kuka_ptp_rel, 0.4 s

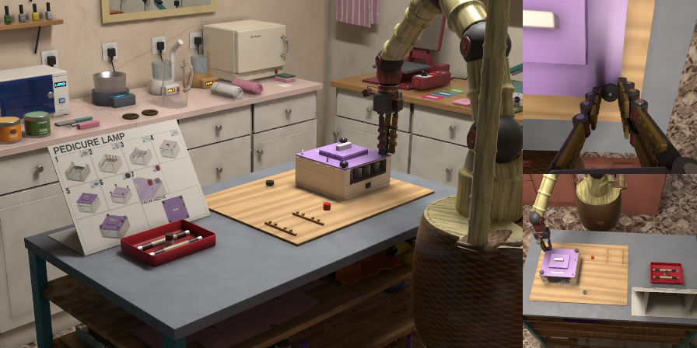R joints 35 21 29 81 0 49 147, 542 -358 138, 0 -1 -100, -3 -100 1, 25. Torso joints 264. Base. Camera -692 1731 844, 61 -73 -31, -77 -64 0

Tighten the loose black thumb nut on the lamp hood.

GRIP(39.9)
